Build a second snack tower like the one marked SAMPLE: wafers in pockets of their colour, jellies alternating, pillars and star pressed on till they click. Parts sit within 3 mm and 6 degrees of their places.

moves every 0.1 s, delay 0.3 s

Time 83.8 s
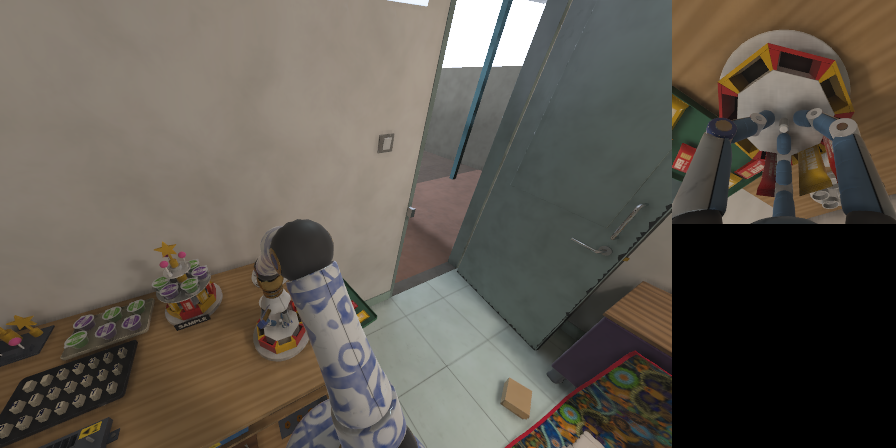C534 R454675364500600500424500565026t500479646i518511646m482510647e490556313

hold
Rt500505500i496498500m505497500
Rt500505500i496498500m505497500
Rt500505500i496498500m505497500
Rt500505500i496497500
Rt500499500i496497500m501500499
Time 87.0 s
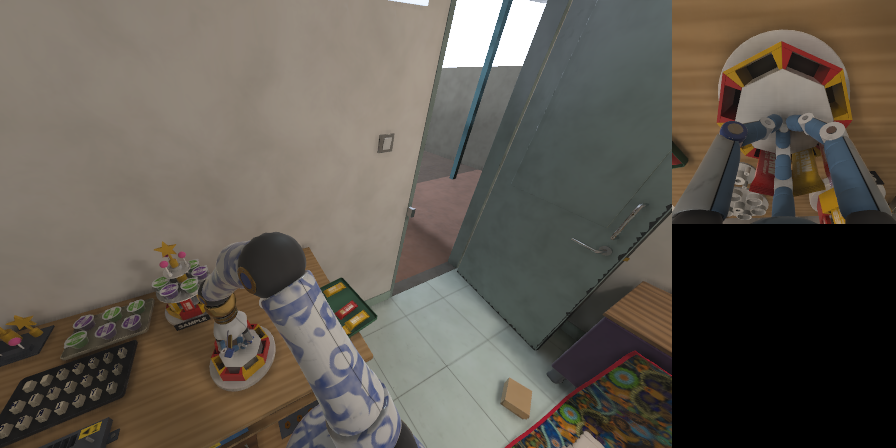C534 R425675342500600500401500512006t500489646i509506646m490504647e479558307

R478498481500485501500
R481498484500488500500
R484499486500491500500
R488500489
R492500492i478484482m528487479
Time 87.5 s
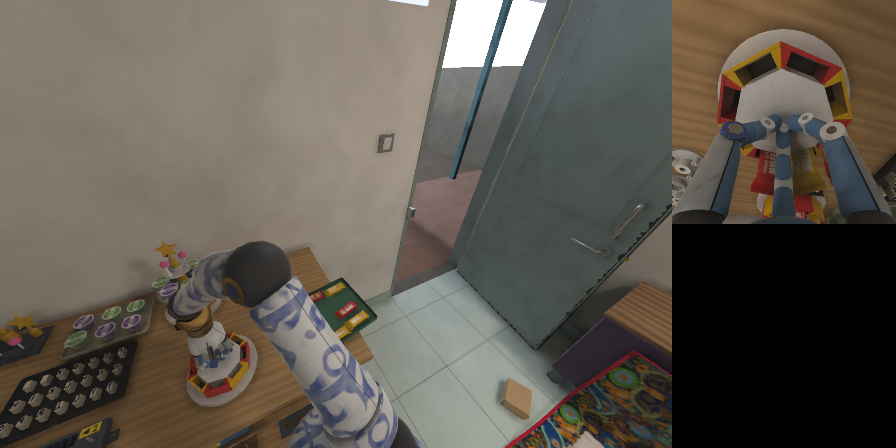C534 R413674333500600500401500484006t500489646i509506646m490504647e474561305

R495500494
hold
hold
hold
R500499498500499500500
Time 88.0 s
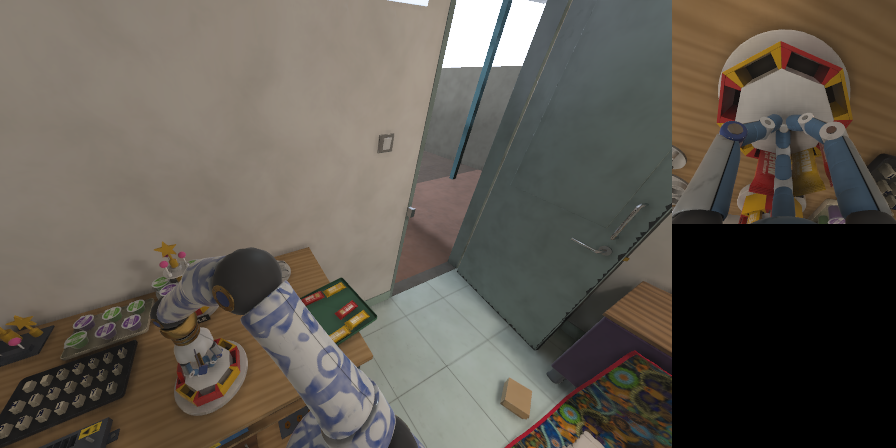C534 R407675329500600500402500478005t500489646i509506646m490504647e470564304

R500497498500497500500
R501497498500494500500
R501497499500492501500t499521487i479483482m529488479
R501498499500492501500
R502499499500493500500
R502500499500495500500
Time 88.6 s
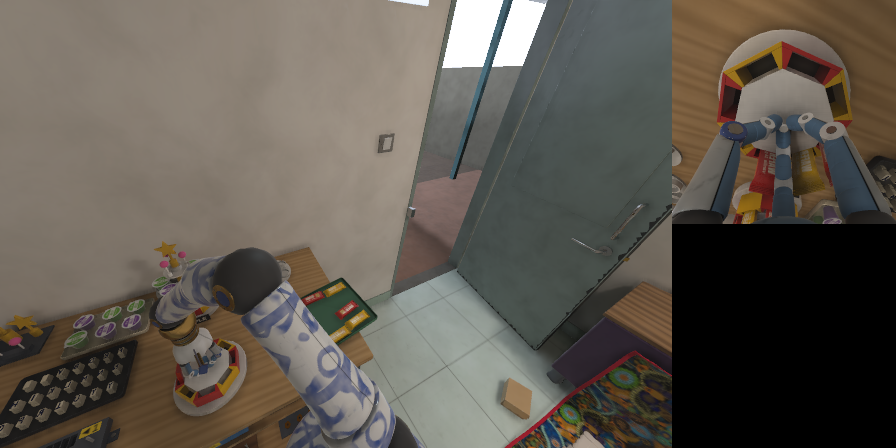C534 R407674329500600500404501473006t500489646i509506646m490504647e471564304

Rt499518489i481485485m526489482
R501500499t499519488i479484483m528488480
Rt499520488m529487479
hold
hold
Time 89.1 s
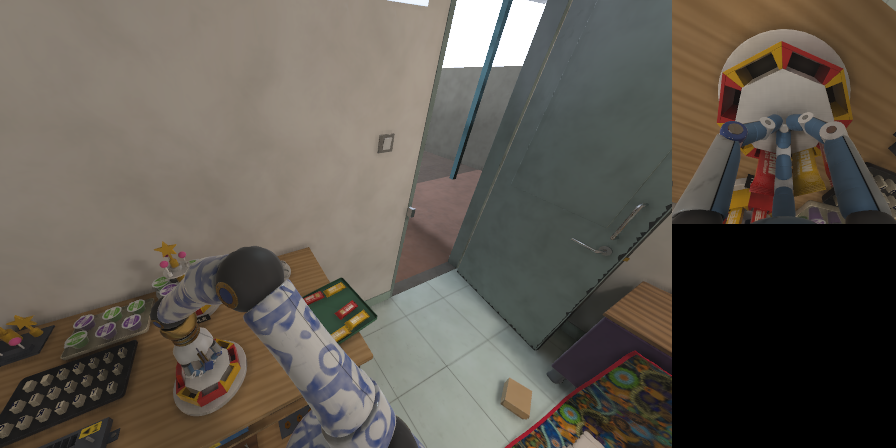C534 R407675329500600500407500464005t500489646i510506646m491505647e471564305

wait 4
Rt499511494i488491492m516493491
Rt500499500i499500500m501500500
Ri501500500m499500500
R502500499t500499500i501500500m499501500
Rt500499499i502500499m499501499
Rt500498499i502500499m498501499
Rt500492500i508504500m492505499
hold
Ri504502501m495503500
hold
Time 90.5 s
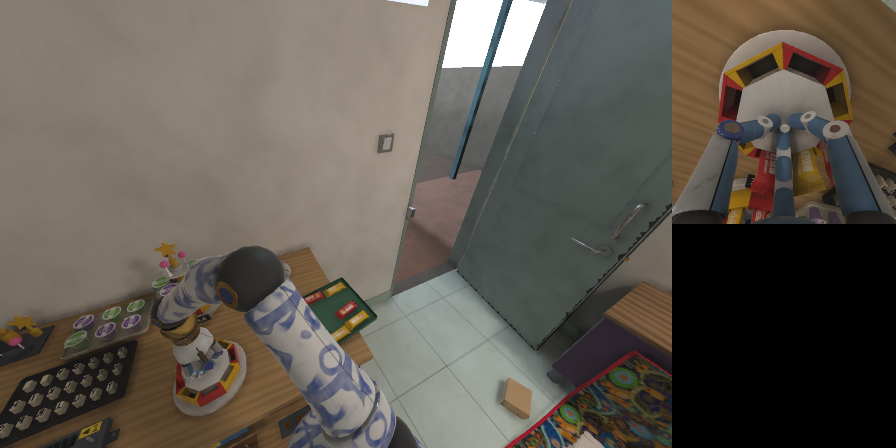C534 R407675329500600500407500463012t500487646i512507646m488507647e471564305

hold
hold
R500494499
R500486499
R501475499
R503467501t500497500i503502500m498502500
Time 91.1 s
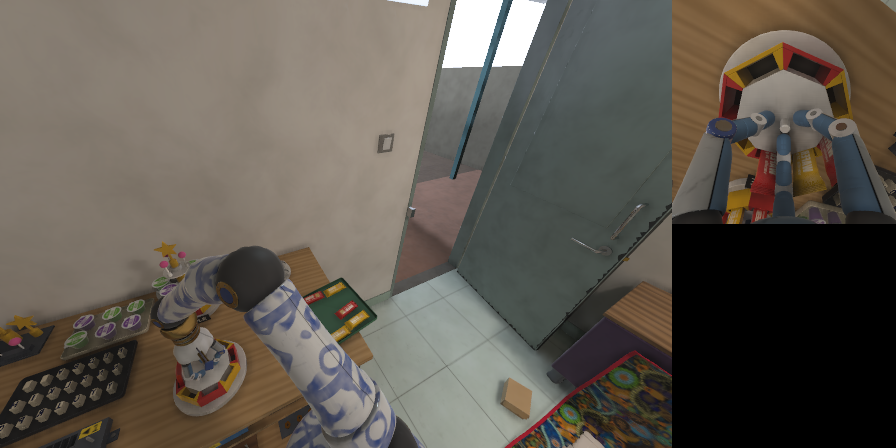C534 R407675329500600500407500463026t500479646i518510647m481510647e471564305

R514467507500499500500t500491500i508505500m493504500
R527473515500498500500m493504500
R540488524500497499500
R549504529499496499500
R554512531499496500500
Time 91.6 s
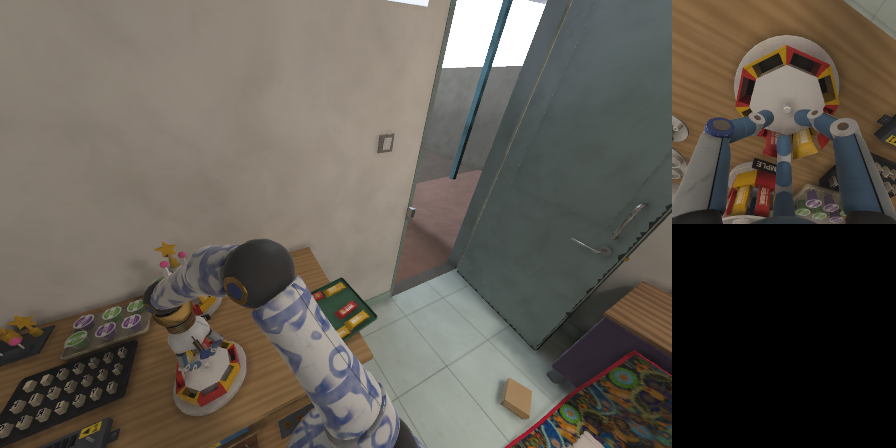C534 R409661330499600500407500463032t500476646i521512647m479512647e477557303

R555514531500496500500
R555515531500496499500
R554515531500496499500
R555515532500495500500
R555514531500495500500
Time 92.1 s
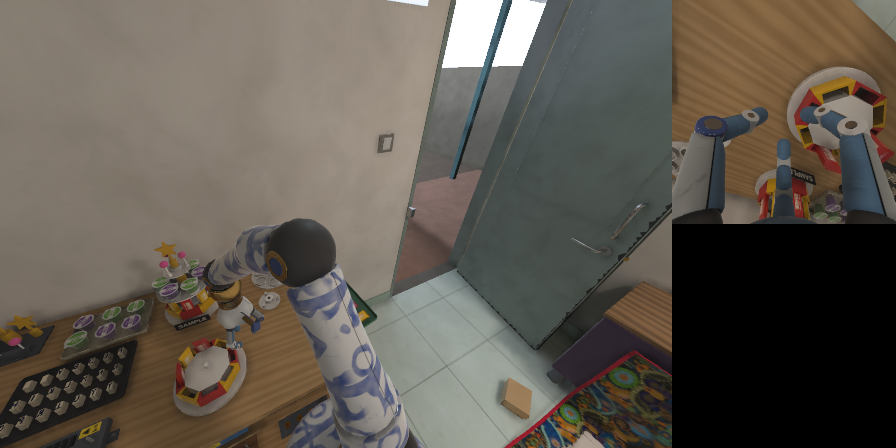C534 R435662346499600500410499456043t500471646i526515647m474515647e492552307

R554514531501496500500
R553515531501496499500e514512523
R551517529500496499500e514515525
R546518527500497500500e515518526
R534517519501498500500
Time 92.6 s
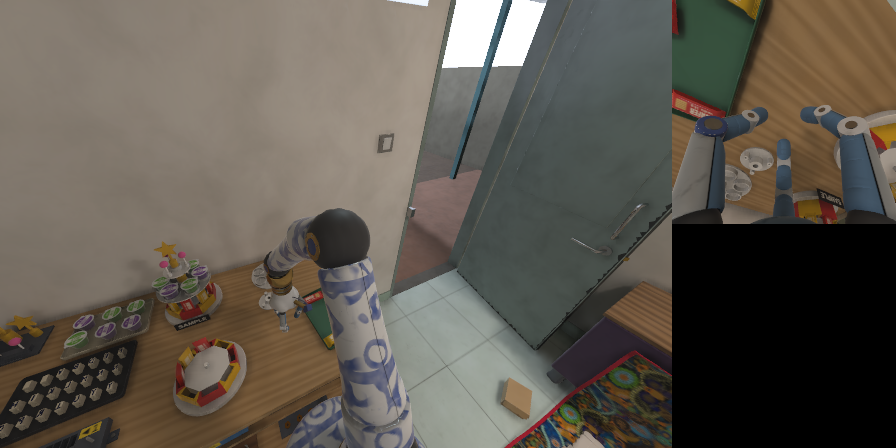C534 R464670364499600500414499449043t500471646i526515647m474515647e505552315

R520515510
R508509503
hold
hold
hold
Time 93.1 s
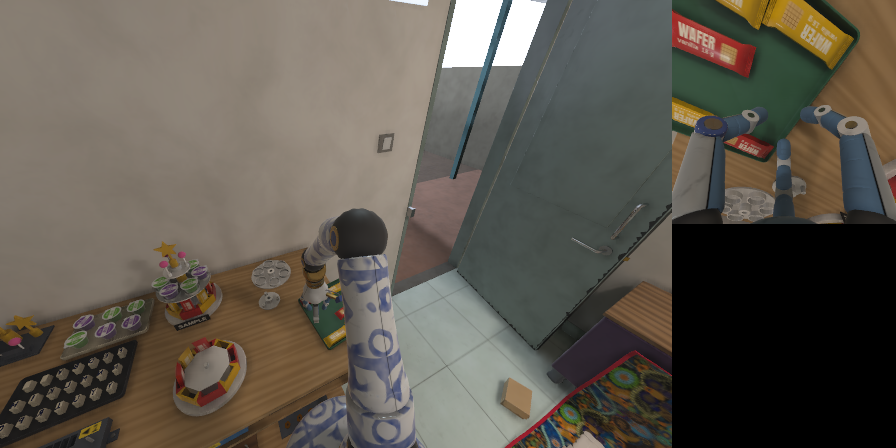C534 R485679376500600500417500445043t500471646i526515647m474515647e512557323

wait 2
R500500499
R499500499
hold
R500500499500499500500
R501500499
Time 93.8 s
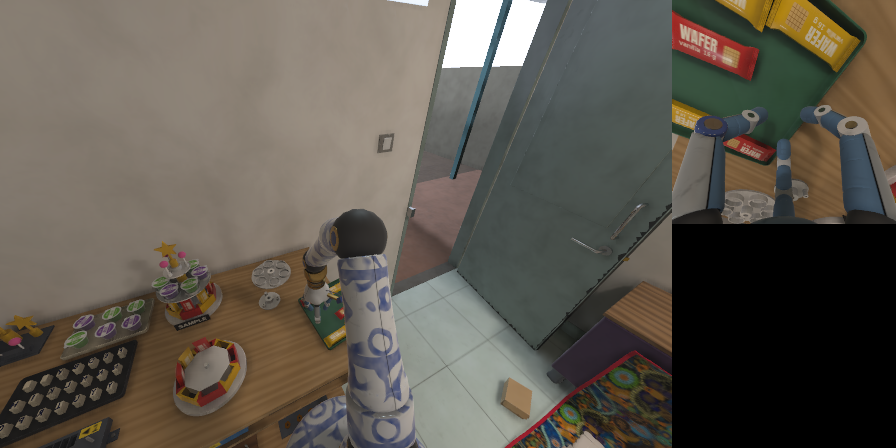C534 R485679376500600500417500445043t500471646i526515647m474515647e512558323

hold
R501507498
R501517497
R501520496
R499515496
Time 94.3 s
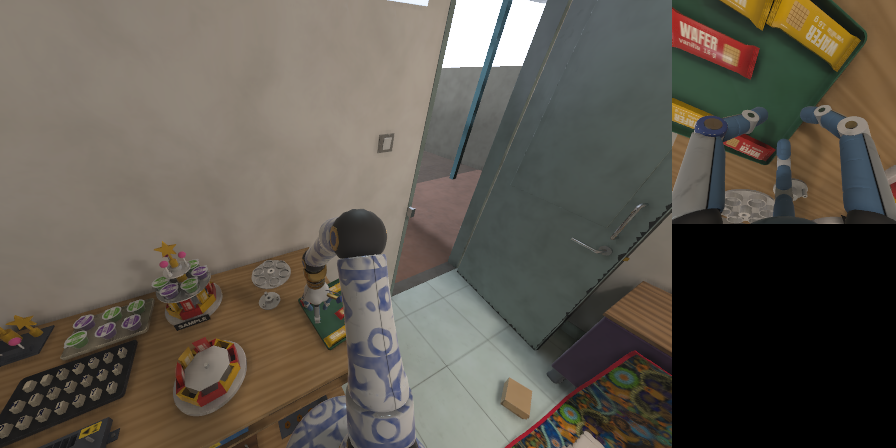C534 R485679376500600500417500444043t500471646i526515647m474515647e512558324

R495508495
R491503494500501500500
R487501493500502500500
R484500493500503500500m500501500
R484500493500503500500
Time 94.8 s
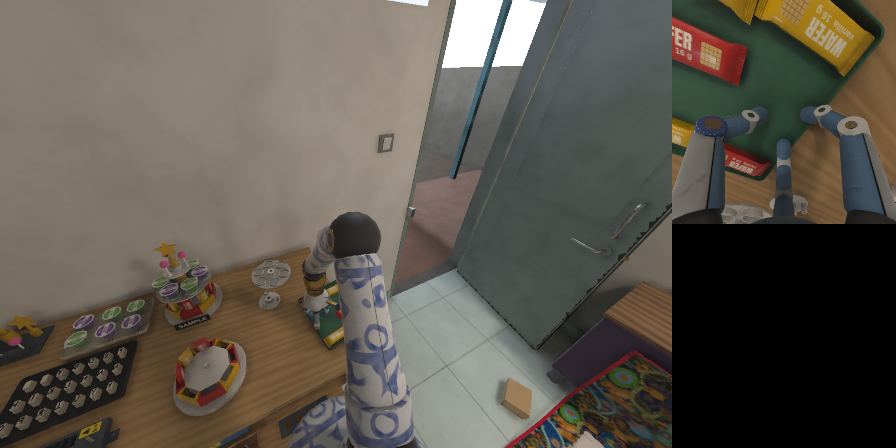C534 R484687375500600500417500444043t500471646i526515647m474514647e510561327

R484500493500503500500
R483500492500504501500
R483500492500504501500
R483500493500503500500
R484501493500503500500
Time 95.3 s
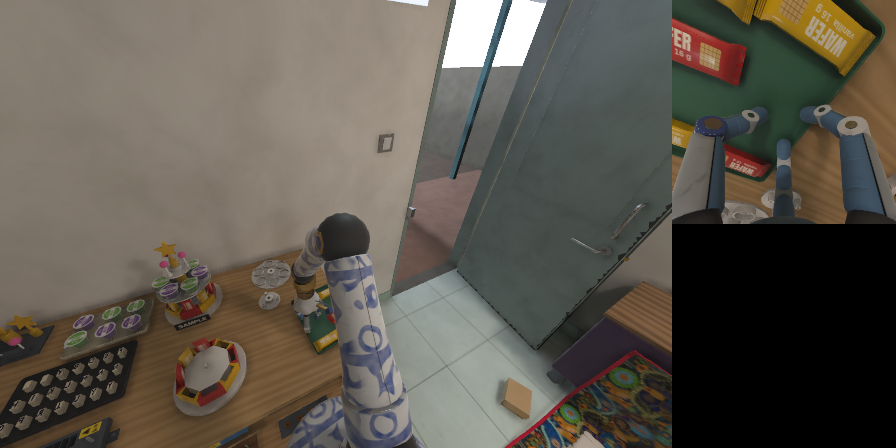C534 R476687372500600500414500448043t500471646i526515647m474515646e505561326

R485501493500503500500
R486500494500503500500
R491499496
R500497499
R506490502
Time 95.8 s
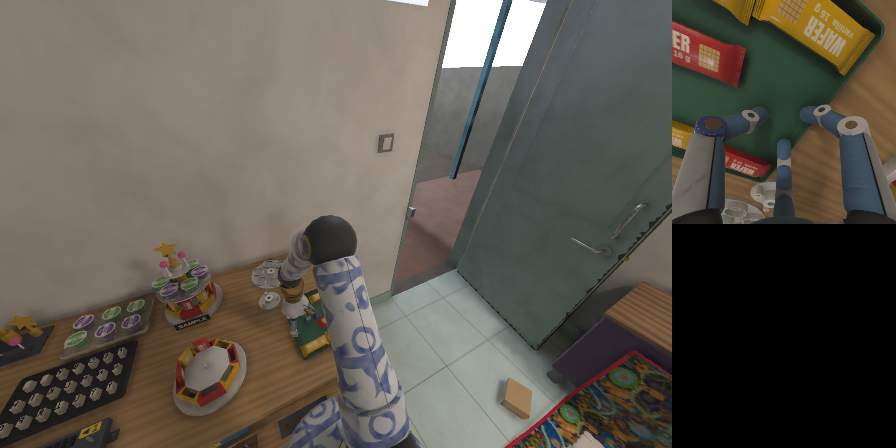C534 R466687368500600500411500454043t500471646i526515647m474515646e499562324

R508479503
R506478502
R503489499
R501498499
hold
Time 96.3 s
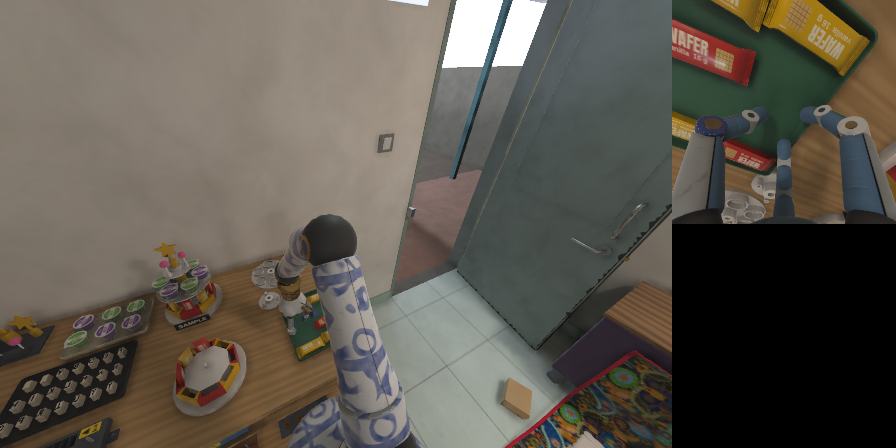C534 R466682369500600500411500455043t500471646i526515647m474515646e500559322

hold
R502499505503499496500
R505498511507498492500
R508497520511496485500
R510496528514494479500
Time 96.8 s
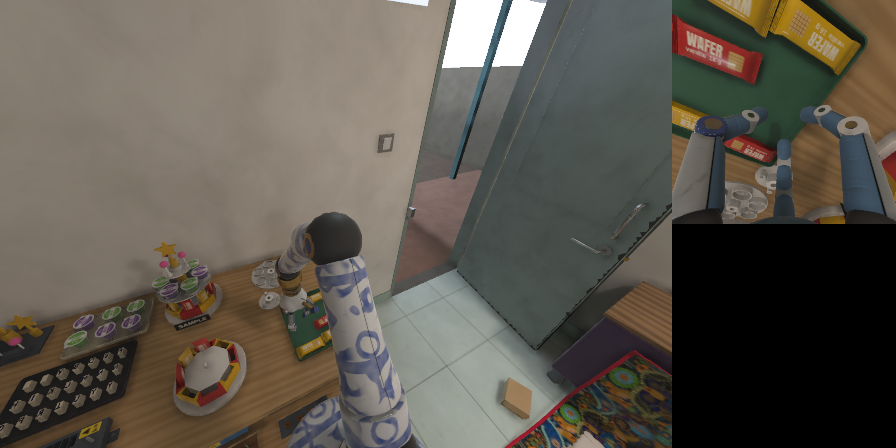C534 R466679369500600499411500455043t500471646i526515647m474515646e501558321

R511497532516494477500
R511498532516494476500
R511499532516494475500
R511501531515494475500
R508504523512496481500
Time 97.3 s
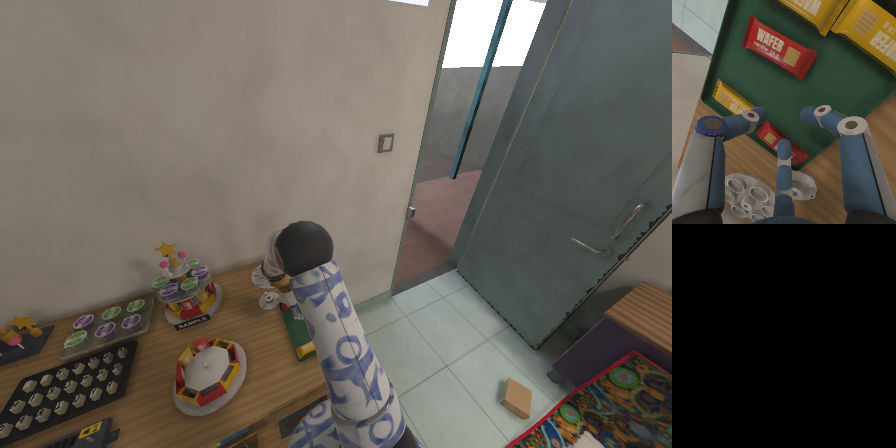C534 R472677382527594520419534452043t500470646i526515647m474515646e488561318

R505507514508497488500
R503505506505498494500
R502502501
hold
hold
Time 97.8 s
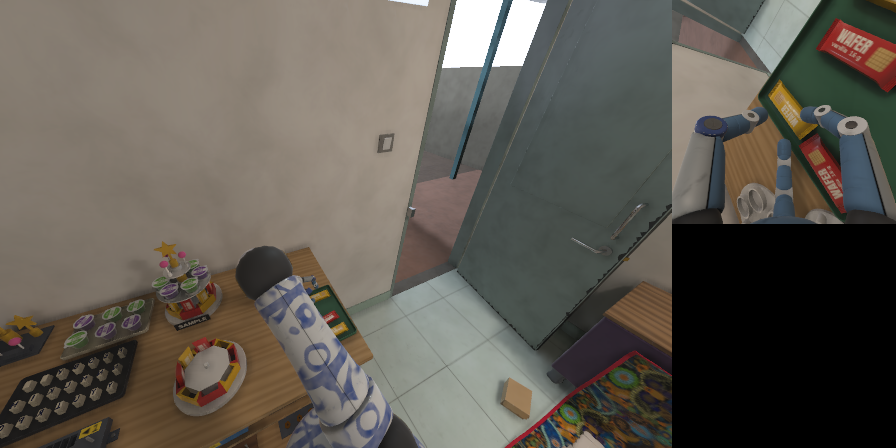C534 R477678396555573541441569457043t500470646i526515647m474515646e470574318

hold
hold
R502501499
hold
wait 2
R503506499499501500500
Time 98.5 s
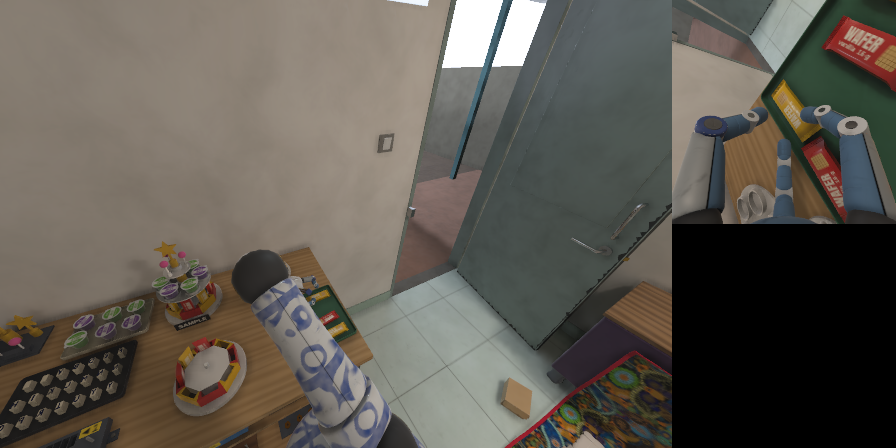C534 R477679397556571542443571458043t500470646i526515647m474515646e469575317

R505512500
R505513500
R502510499
R502506497
R502502496
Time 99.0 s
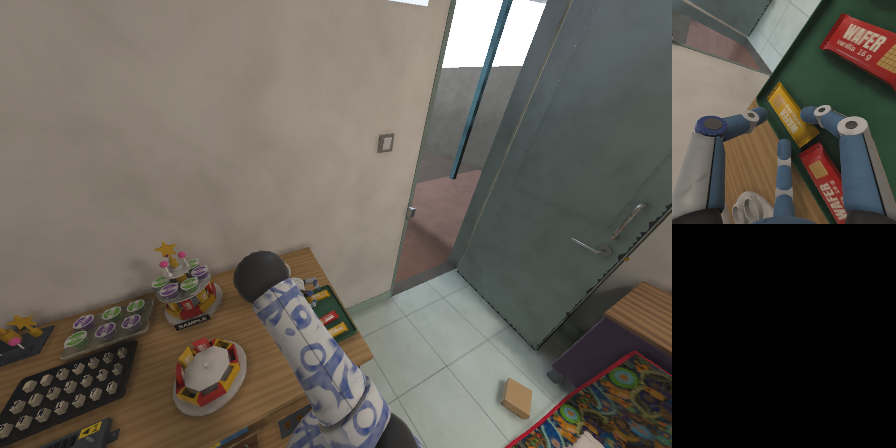C534 R478682397557571541443570458043t500470646i526515647m474515646e469577319

R503501495
R503501495
R502501497
R501502499
R501503499
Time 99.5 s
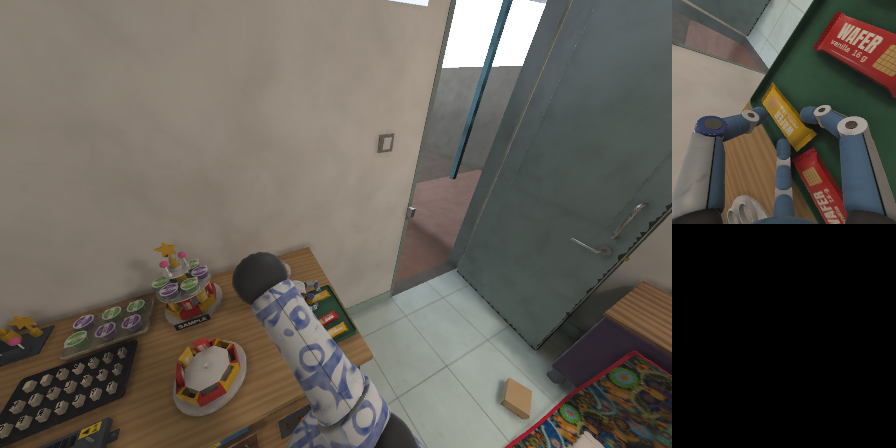C534 R479684396557571541443570458043t500470646i526515647m474515646e468578319

R501503499
hold
hold
Rt500502500i498499500m501499500
Rt500504500i496498500m503498500
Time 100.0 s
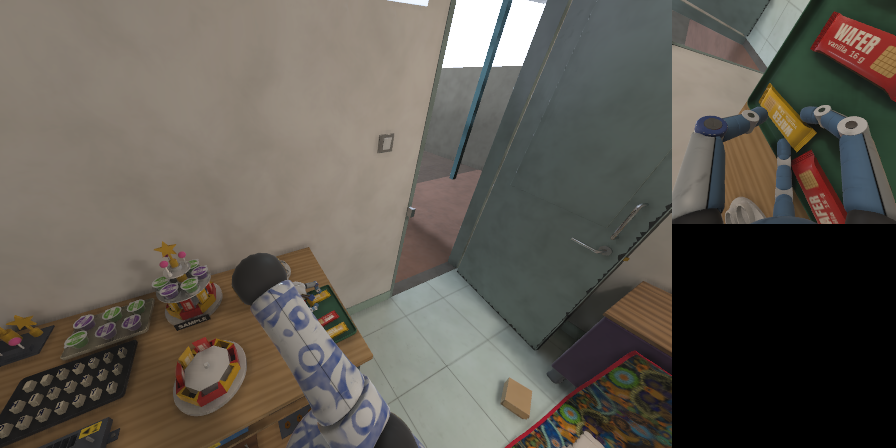C534 R479685396557571541443570458043t500470646i526515647m475514646e468579319

Rt500504500m504498500
Rt500504500i500501500m499501500
Rt500504500i501501500
Rt500504501
Rt500504500
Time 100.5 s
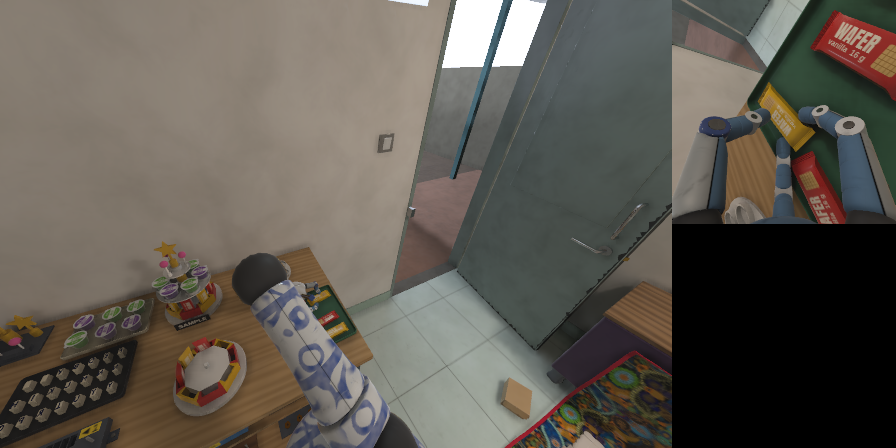C534 R479685396557571541443570458038t500475646i525514647m476513647e468579319

Rt500505500
Rt500505500
Rt500505500
Rt500505500
Rt500505500
Rt500505500
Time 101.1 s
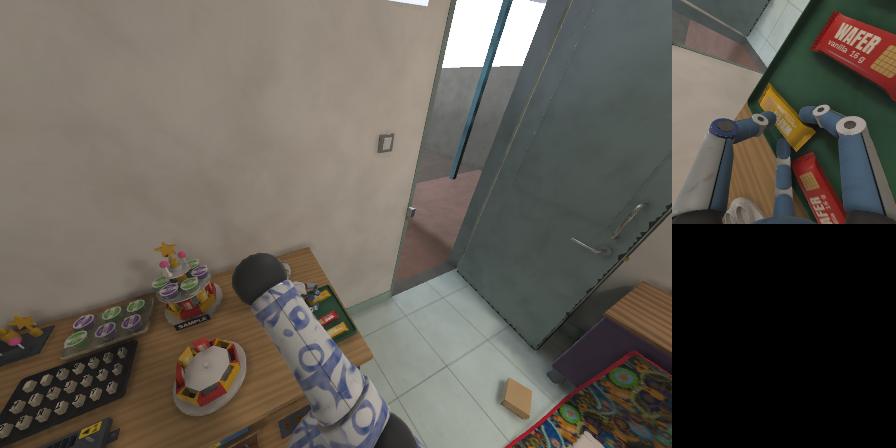C534 R479685396557571541443570458034t500482647i525514647m475514646e468579319

Rt500505500
Rt500505500
Rt500505500
Rt500502499i498500499m500501500
Rt500502498i494497498m505498499
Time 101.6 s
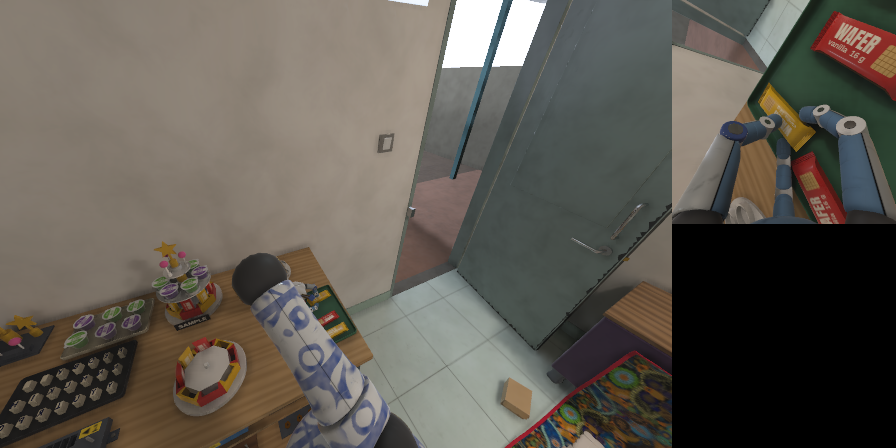C534 R479685396557571541443570458029t500490647i526514647m475514646e468579319

hold
Rt500502499i494497499
Ri495498499
hold
hold
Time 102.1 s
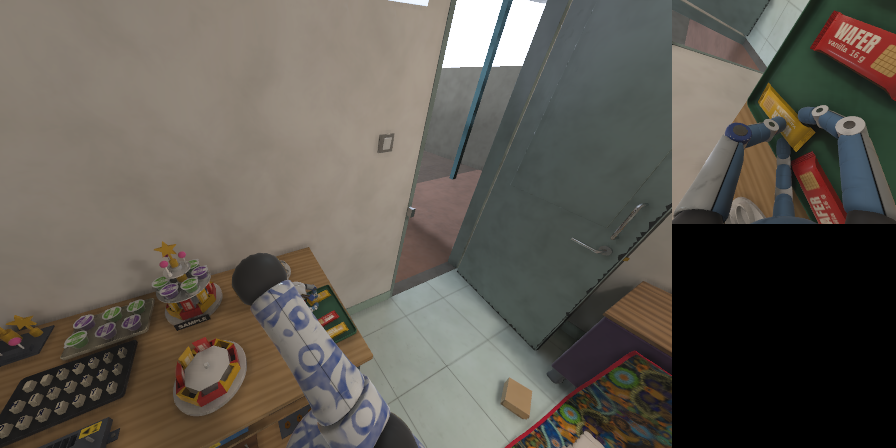C534 R479685396557571541443570458024t500494645i524513646m476513646e468579319

hold
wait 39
R501494499
R500486498499500500500
R494475494496499502500
R485466488491497505500
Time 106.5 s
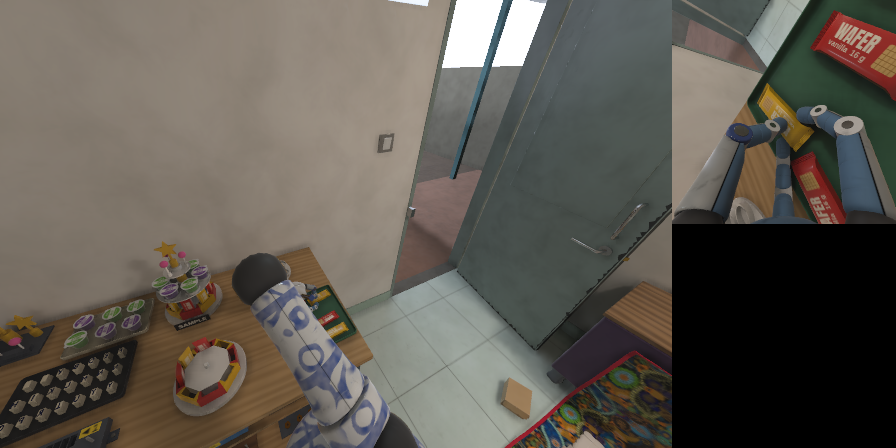C534 R479685396557571541443570458022t500496645i524512646m476512646e468579319

R474467479483495509500
R465473472477492512500
R459479468474490515500
R457482466473490517500
R456483466474489518500
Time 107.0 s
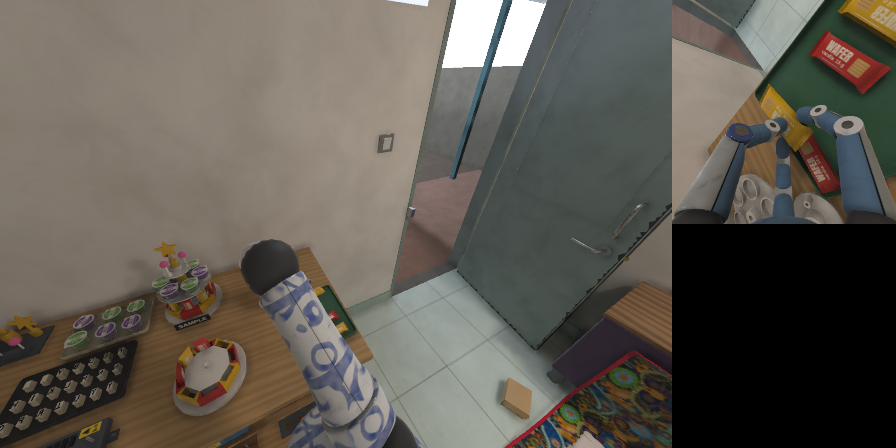C534 R473672391550580533440559446022t500496645i524512646m476512646e476567317

R456484466475488519500
R456485465475488521500
R456485466476488522500
R456485466477488523500
R456486465478489524500
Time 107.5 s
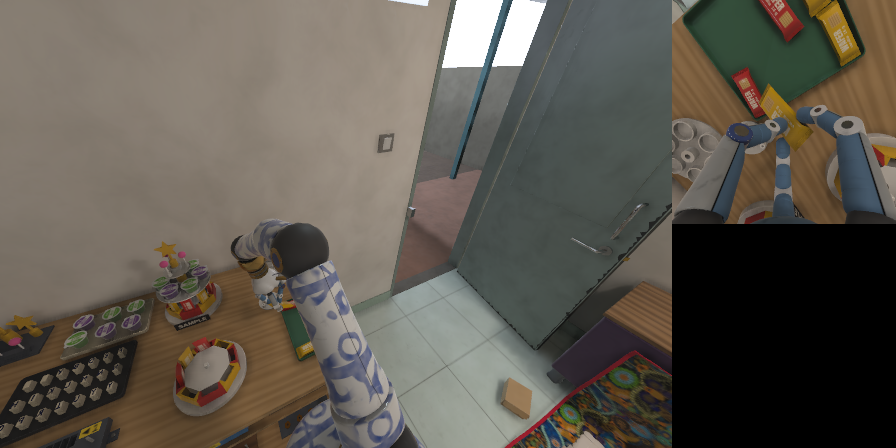C534 R448662372519598498445509417022t500496645i524511646m476512646e488562319

R457488466479490525500
R460491468481491524500
R470498476486493519500
R482505485492496512500
R493505492496499506500
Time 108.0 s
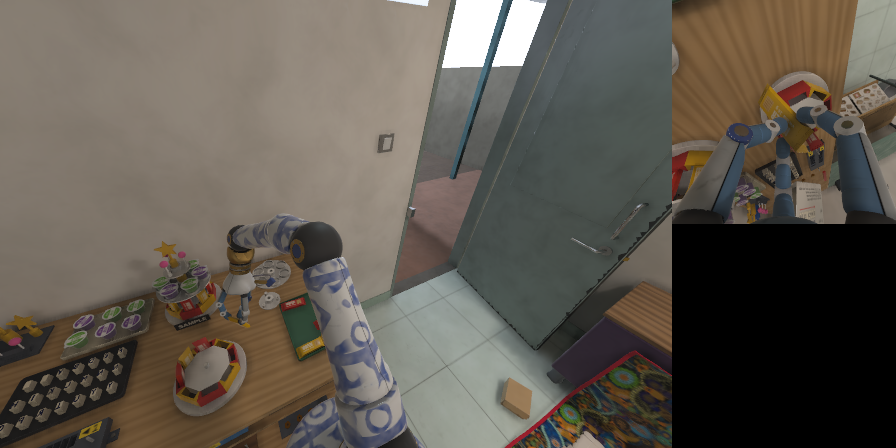C534 R424654353484590460471457414022t500496645i524511646m476512646e494567328

R499502496498500503500
R501501498
hold
hold
hold
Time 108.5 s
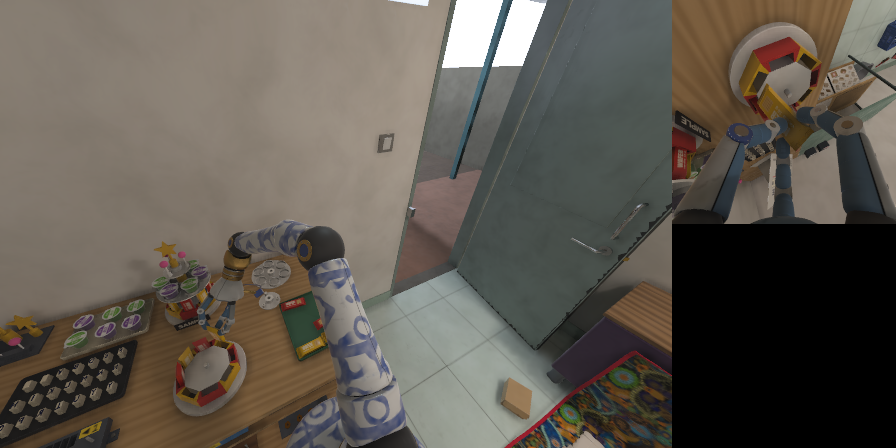C534 R414654346471580447487442420022t500496645i524511646m476512646e495573333

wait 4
R501508499497500501500
R501516500495499502500
R501515500496499502500
R501510499
R503506498
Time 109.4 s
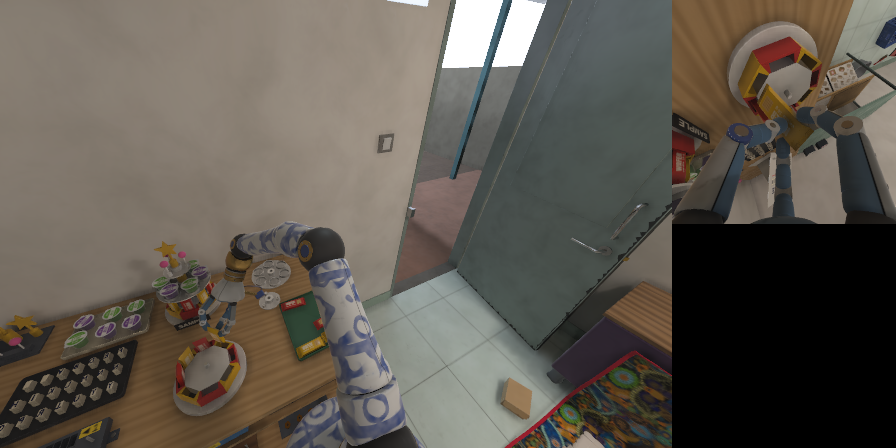C534 R414656346470578444488439422022t500496645i524511646m476512646e495575335

R503505499500500499500
R497507501498500493500
R491510502497500487500
R494513505498500490500
R501513508
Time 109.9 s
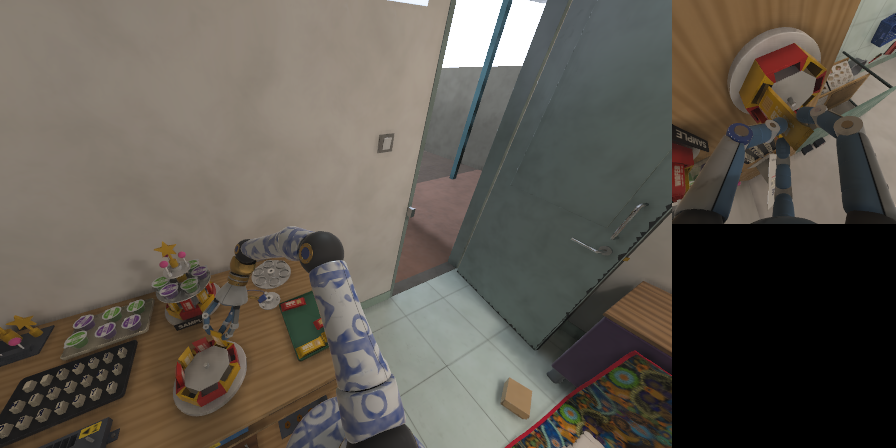C534 R414661346471576442488437423022t500496645i524511646m476512646e495579337

R504513506
R502512501
R500507499
R501503498
hold
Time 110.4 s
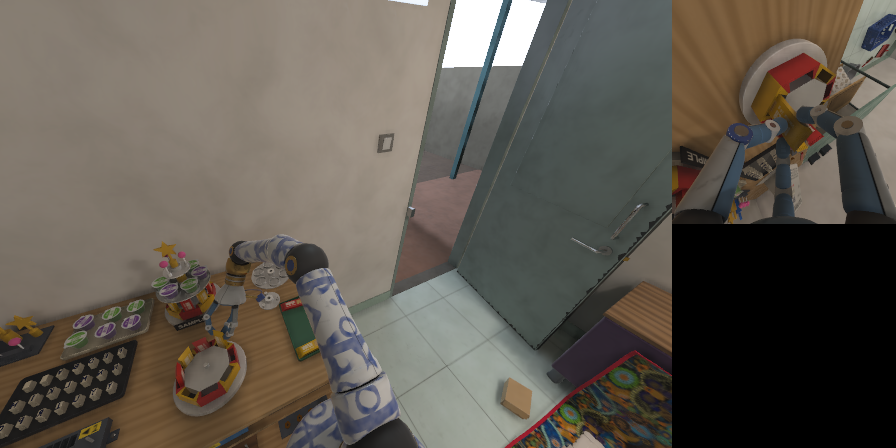C534 R413668350480577439481436425022t500496645i524511646m476512646e486588339

hold
hold
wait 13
R501500498502500499500
R500500498504500499500
R500501498504500499500
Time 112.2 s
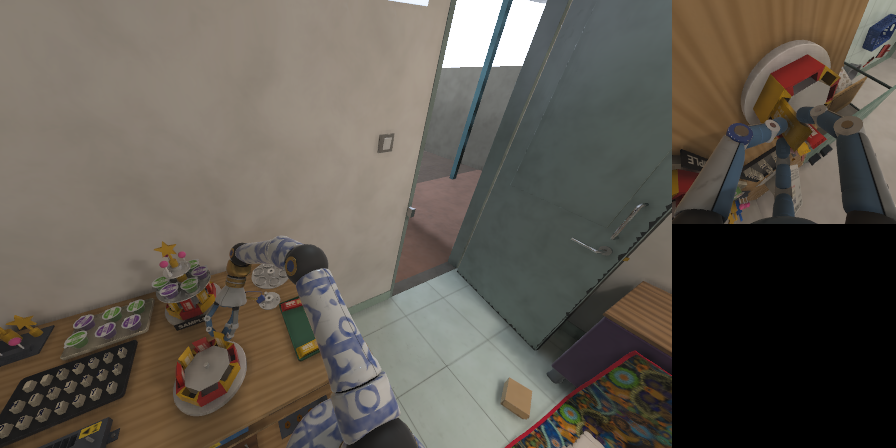C534 R413669350480577440481436425022t500496645i524511646m476512646e486589339

R501503498
hold
R501502499
hold
hold
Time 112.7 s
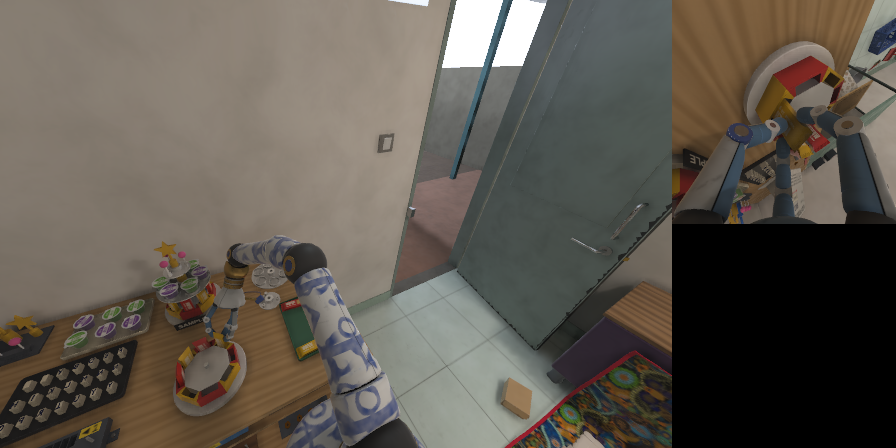C534 R412670350481580443480440423022t500496645i523512646m476513646e486587338

hold
Rt500498501
Rt500489501i498501499m502500499
Rt500479502i501502500m499502500
Rt500478501i503503500m498502500
hold
Rt500493500
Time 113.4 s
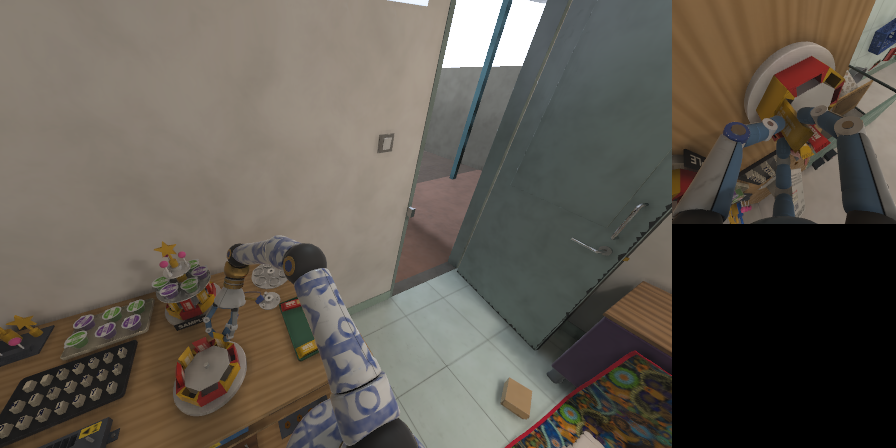C534 R412670350481580443480440423027t500489646i524513646m476513646e485588338

hold
hold
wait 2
R503497504
R506493510499502499500
R515487510498512494500
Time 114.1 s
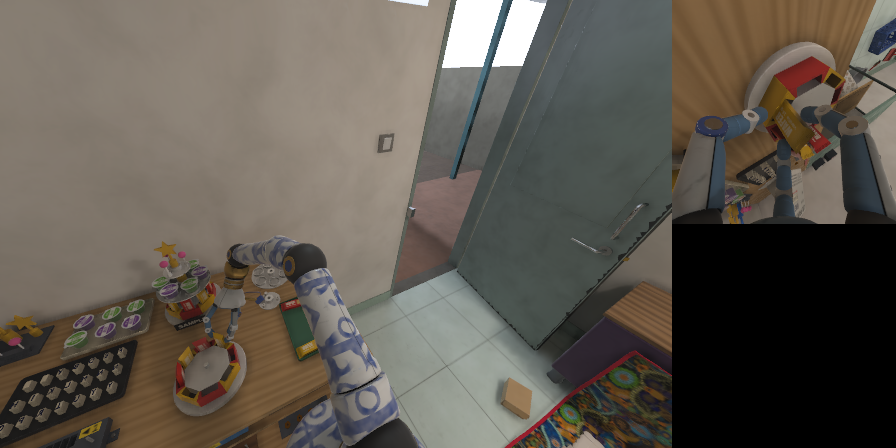C534 R412670350481580443480440422044t500470647i526515646m474515646e485588338

R523482507496523488500
R528485506494529484500e511486497
R529495507492531483500e509491499
R530501507491532483500
R531503507491531483500
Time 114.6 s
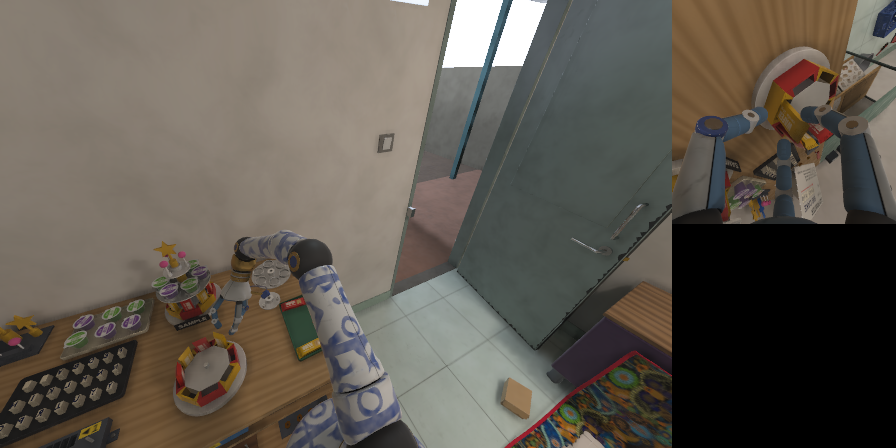C534 R418665354478580444461440430044t500470647i526515646m474515646e490583338

R531504507491531483500
R530505507491531484500
R531505507490531484500
R530505507489531484500
R530505507488531484500
